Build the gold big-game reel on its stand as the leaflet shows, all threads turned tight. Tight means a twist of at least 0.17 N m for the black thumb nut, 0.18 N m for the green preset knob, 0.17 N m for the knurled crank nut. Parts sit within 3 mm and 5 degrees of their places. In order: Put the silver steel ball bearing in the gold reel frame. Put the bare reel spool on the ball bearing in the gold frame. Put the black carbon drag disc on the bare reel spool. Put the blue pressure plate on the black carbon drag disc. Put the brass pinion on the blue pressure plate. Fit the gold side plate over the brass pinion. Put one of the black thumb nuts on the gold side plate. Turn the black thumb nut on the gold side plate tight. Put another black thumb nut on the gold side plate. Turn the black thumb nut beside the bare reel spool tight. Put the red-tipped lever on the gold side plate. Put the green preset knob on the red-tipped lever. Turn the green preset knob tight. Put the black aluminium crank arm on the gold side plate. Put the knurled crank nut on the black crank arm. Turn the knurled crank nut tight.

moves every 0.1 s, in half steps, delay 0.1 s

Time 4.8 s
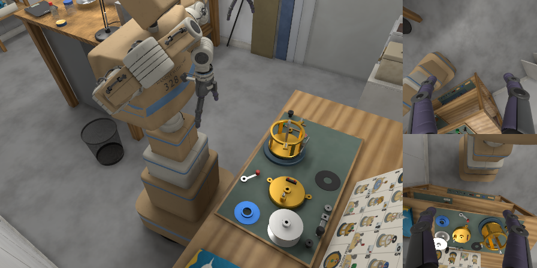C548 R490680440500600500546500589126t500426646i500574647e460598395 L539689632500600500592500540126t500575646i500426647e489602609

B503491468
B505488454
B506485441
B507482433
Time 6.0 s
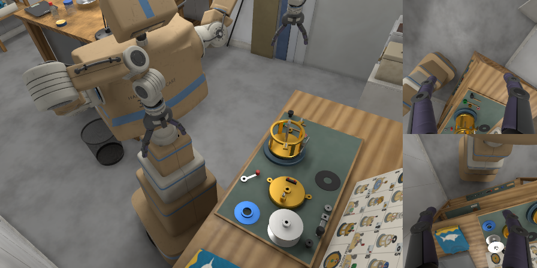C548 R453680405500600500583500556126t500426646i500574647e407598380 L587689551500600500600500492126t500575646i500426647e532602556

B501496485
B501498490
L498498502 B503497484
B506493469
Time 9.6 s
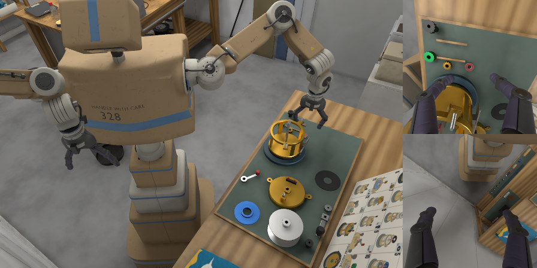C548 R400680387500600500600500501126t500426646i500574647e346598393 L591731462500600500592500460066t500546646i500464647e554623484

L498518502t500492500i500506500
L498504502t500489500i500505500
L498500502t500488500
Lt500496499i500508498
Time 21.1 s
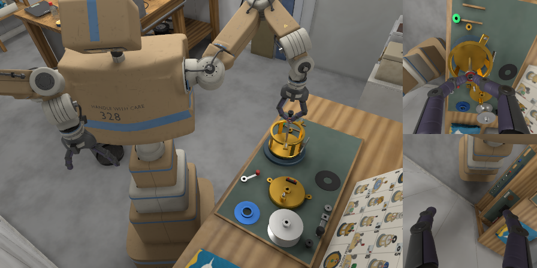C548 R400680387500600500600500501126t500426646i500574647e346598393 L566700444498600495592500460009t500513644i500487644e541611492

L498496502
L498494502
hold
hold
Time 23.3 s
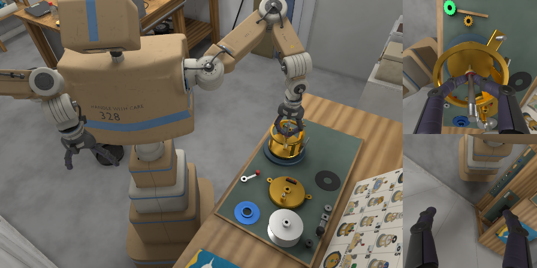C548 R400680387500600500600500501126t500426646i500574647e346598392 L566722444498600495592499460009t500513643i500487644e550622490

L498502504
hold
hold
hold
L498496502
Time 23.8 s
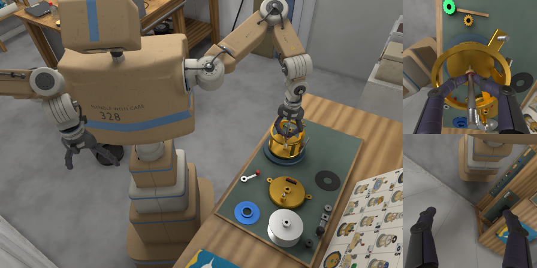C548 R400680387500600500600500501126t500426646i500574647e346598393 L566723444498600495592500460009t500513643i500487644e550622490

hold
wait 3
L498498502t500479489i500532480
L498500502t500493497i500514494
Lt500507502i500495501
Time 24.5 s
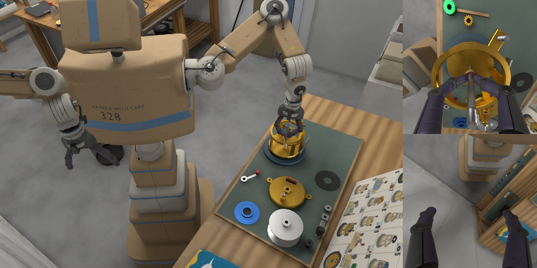C548 R400680387500600500600500501126t500426646i500574647e346598393 L566723444498600495592500460009t500513643i500487644e550622490

Lt500510503i500489503
Lt500512503i500487503
Lt500512503i500490502
L500500502t500507501i500497500
Lt500501500
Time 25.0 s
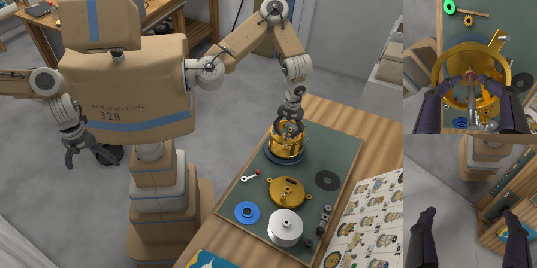C548 R400680387500600500600500501126t500426646i500574647e346598393 L566723444498600495592500460031t500525646i500477647e550622490

Lt500497500
hold
L498496502
hold
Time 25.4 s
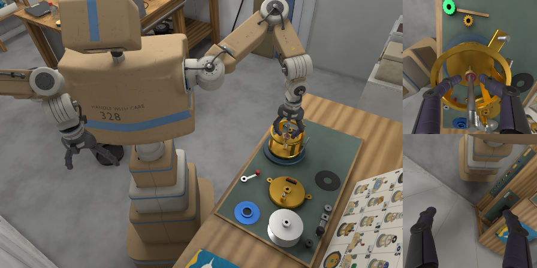C548 R400680387500600500600500501126t500426646i500574647e346598393 L566723444498600495592500460031t500524646i500477646e550623490

hold
L498474502
L498448502
L496416502
L496400500
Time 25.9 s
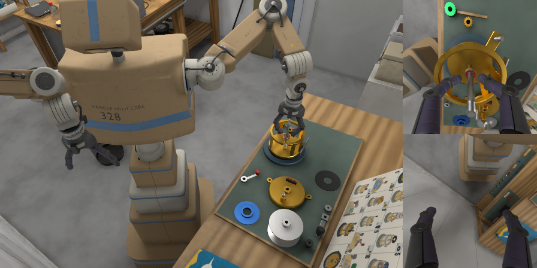C548 R400680387500600500600500501126t500426646i500574647e346598393 L566718444498600495592500460030t500523647i500477646e548620490

L496400494
L495418482t500506499i500495500
L490448459
L487476433t500505500i500495500
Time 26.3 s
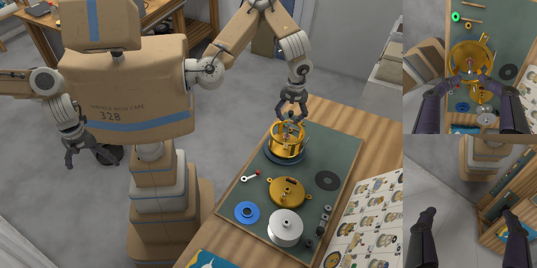C548 R400680387500600500600500501126t500426646i500574647e346598393 L565700443499600495592499460032t500524646i500476646e542610491

L482500405
L477516387502500500500
L476526375
L474530371500500498500
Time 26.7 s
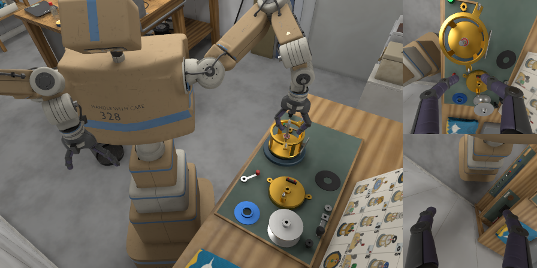C548 R400680387500600500600500501126t500426646i500574647e346598393 L562699425499600497592500460042t500530646i500471647e551610477

L474532377500500498500e550538374
L476532383e534536373
L477528393e517532385
L481524401498500498500e497510390
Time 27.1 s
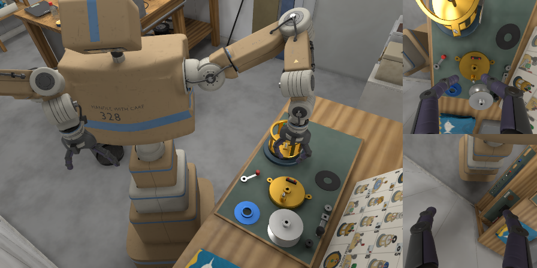C548 R400680387500600500600500501126t500426646i500574647e346598393 L557706399499600498592500460042t500530646i500471647e561617451

L481524401500500498500e477488385
L479526391e460482374
L476530379
L477528385498502498500
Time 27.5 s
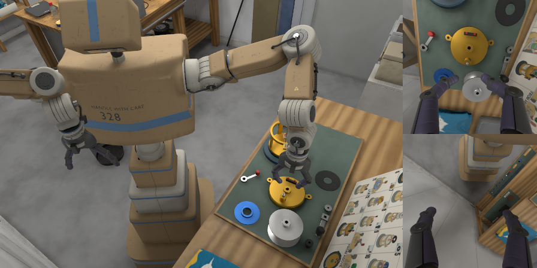C548 R400680387500600500600500502126t500426646i500574647e346598393 L553712378500600500592500461042t500530646i500471647e557616427

L481524403
L485522435498502500500
L490520463
L495514484
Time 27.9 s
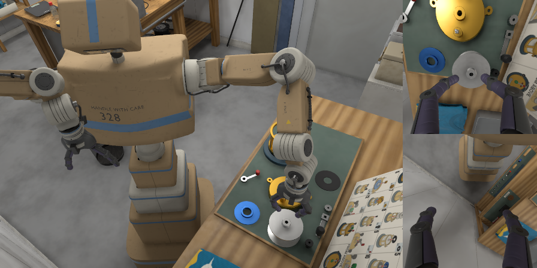C548 R400680387500600500600500502126t500426646i500574647e346598393 L549719358500600501592500461042t500530646i500471647e547619407

L498508494
L500504500
hold
hold
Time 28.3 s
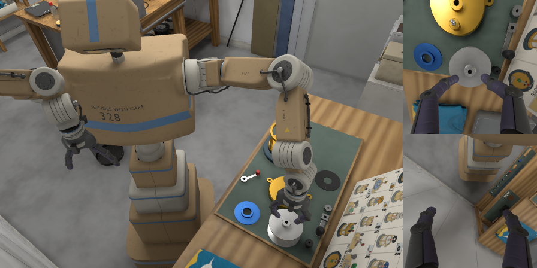C548 R400680387500600500600500502126t500426646i500574647e346598393 L549722356500600500592500460042t500530646i500471647e546620404

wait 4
L498496504
hold
hold
hold
L498506504
L500518504
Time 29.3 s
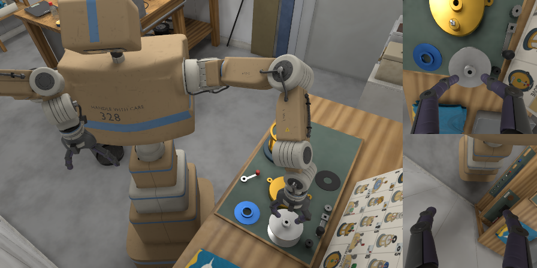C548 R400680387500600500600500501126t500426646i500574647e346598393 L549722356500600500592500460042t500530646i500471647e547620404

L500524504
L498524504
L498520504
L498518504
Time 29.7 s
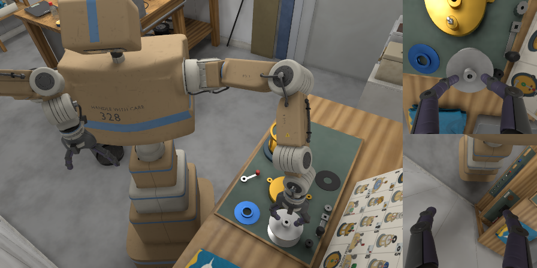C548 R400680387500600500600500501126t500426646i500574647e346598393 L549727357500600500592500460042t500530646i500471647e547623403

hold
hold
L498496502
Lt500487500i500512500
hold
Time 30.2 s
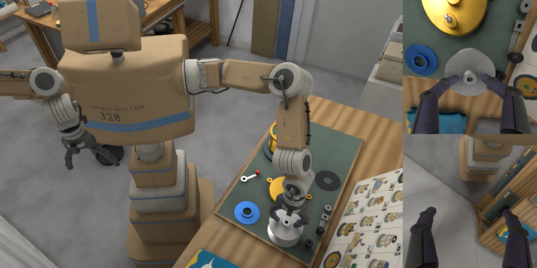C548 R400680387500600500600500501126t500426646i500574647e346598393 L549729357500600500592500460042t500530646i500471647e547625403

Lt500492500i500511500
Lt500497498i500504498
Lt500494497i500509496
Lt500489495i500515494
Li500514495
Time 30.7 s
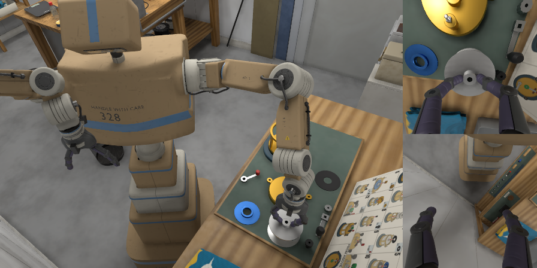C548 R400680387500600500600500501126t500426646i500574647e346598393 L549729357500600500592500460023t500520646i500480646e547625402

Lt500489496i500515495
hold
hold
Lt500481492i500527488
Lt500470484i500541475
Lt500466480i500546469
Lt500466480i500546468
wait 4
L496494502
hold
hold
hold
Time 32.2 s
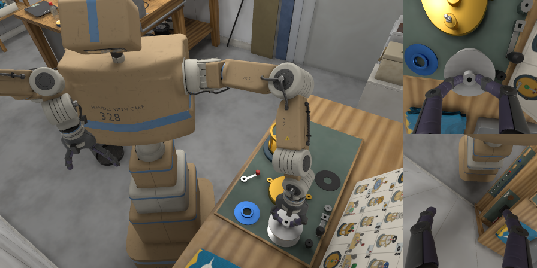C548 R400680387500600500600500501126t500426646i500574647e346598393 L549729356500600500592500460020t500518645i500481646e547625402

L498472504
L500450510
L501430524
L504420544
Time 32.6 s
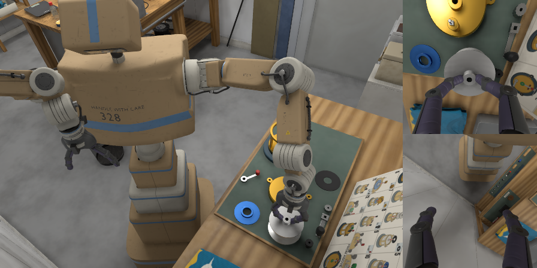C548 R400680387500600500600500501126t500426646i500574647e346598393 L549724358500600500592500460020t500518645i500481646e547622404

L509410566
L516406585
L519414605
L519428615
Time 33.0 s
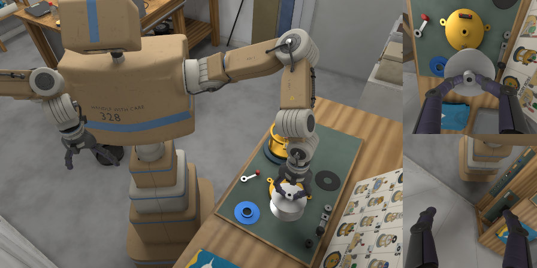C548 R400680387500600501600500502126t500426646i500574647e346598393 L552706371500600499592500460020t500518645i500481646e553613420

L518438621e515480615
L520442623e493464614
L522440627e478460619
L520442627e470468617
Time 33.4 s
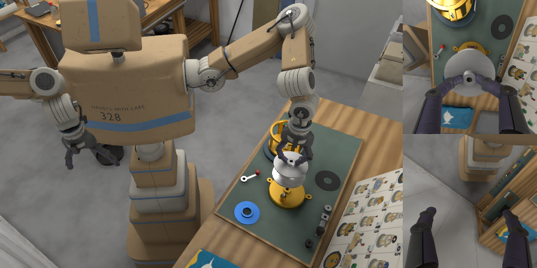C548 R400680387500600501600500501126t500426646i500574647e346598393 L557695395500600499592500460020t500517645i500481646e557609446

L520442627e459472612
L522444625e447474606
L522448629
L520458625
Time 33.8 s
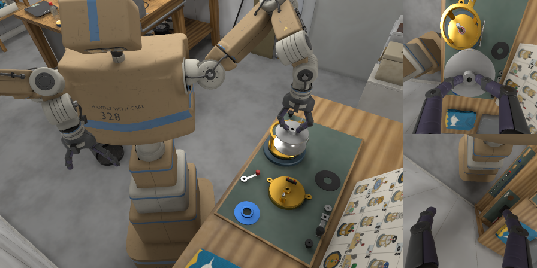C548 R400680387500600501600500501126t500426646i500574647e346598393 L561685420500600499592500460020t500517645i500481646e549603471

L519468615
L516478595e465510556
L511492565e488522537
L506504536e501520520
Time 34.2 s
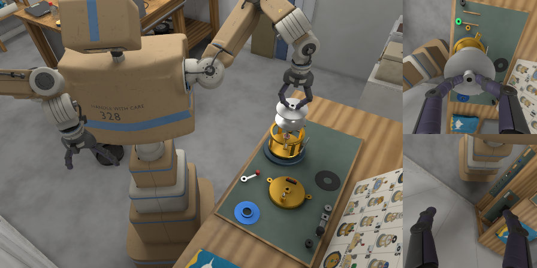C548 R400680387500600500600500501126t500426646i500574647e346598393 L565680441500600499592500460020t500517645i500481646e538603488

L501506518
L498504508502500498500
L498500504
L498500502
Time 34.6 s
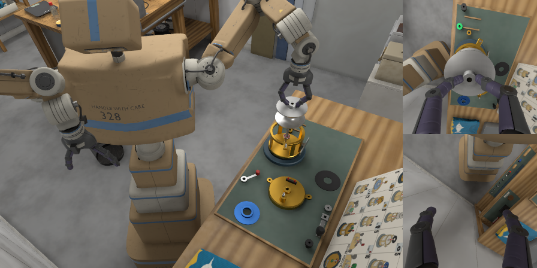C548 R400680387500600500600500501126t500426646i500574647e346598392 L566682445500600500592500460020t500517645i500481646e538606491

hold
L498498502
hold
Lt500467482i500547467
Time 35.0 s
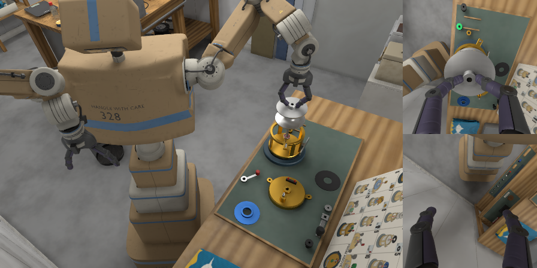C548 R400680387500600500600500501126t500426646i500574647e346598392 L566683445500600500592500460020t500517645i500481646e539607491

hold
hold
hold
hold
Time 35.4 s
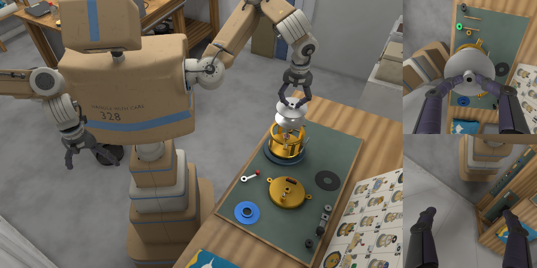C548 R400680387500600500600500501126t500426646i500574647e346598392 L566683445500600500592500460020t500517645i500481646e539607491

L498496502
hold
L498496502
hold
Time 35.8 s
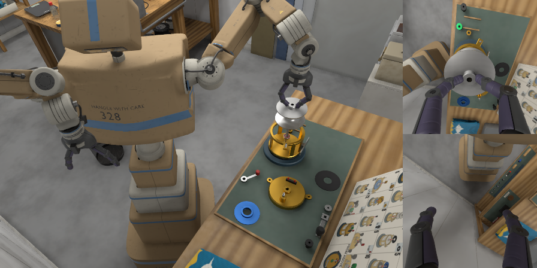C548 R400680387500600500600500501126t500426646i500574647e346598392 L566683445500600500592500460020t500517645i500481646e539607491

hold
hold
L498496500
L498500500e500496494
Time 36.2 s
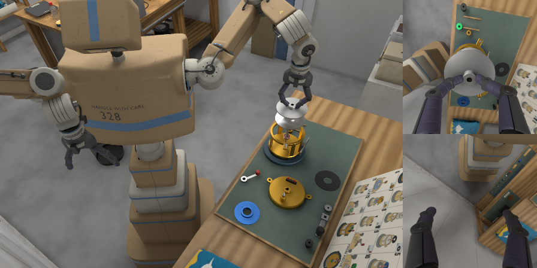C548 R400680387500600500600500501126t500426646i500574647e346598392 L566683444500600500592500460020t500517645i500481646e539607491

L498504500e498492494
L498506502e496492496
L498506504e498496498
L496506504e502500498
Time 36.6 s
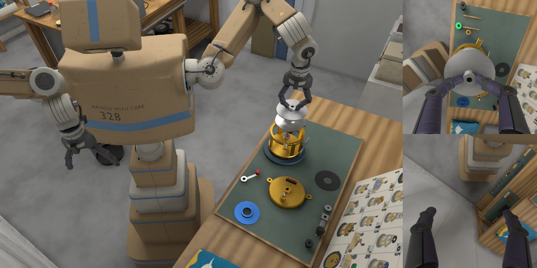C548 R400680387500600500600500501126t500426646i500574647e346598393 L566685444500600500592500460020t500517645i500481646e539606490

L496504502e504502498
L498502502e504504498
Le502502498
L498496502
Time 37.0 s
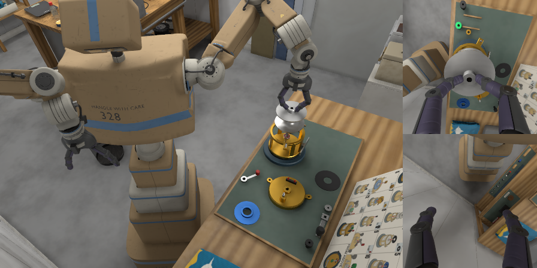C548 R400680387500600500600500501126t500426646i500574647e346598393 L566687444500600500592500460020t500517645i500481646e539606490

hold
hold
L498502502
L498512502
L498522502
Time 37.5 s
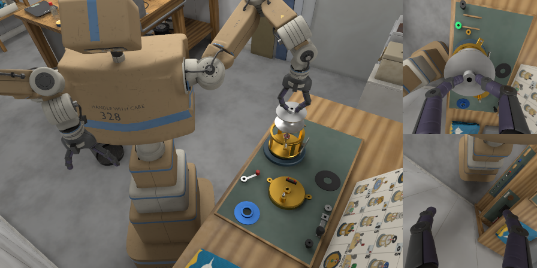C548 R400680387500600500600500501126t500426646i500574647e346598393 L566688444500600500592500460020t500517645i500481646e539607490

L498528502
L498540502
L496554502
L496558502
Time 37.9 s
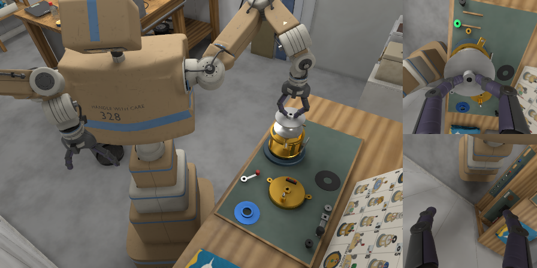C548 R400680387500600500600500501126t500426646i500574647e346598393 L566697444500600500592500460020t500517645i500481646e542611491

L498552502
L498542502
L496536502
L496534502
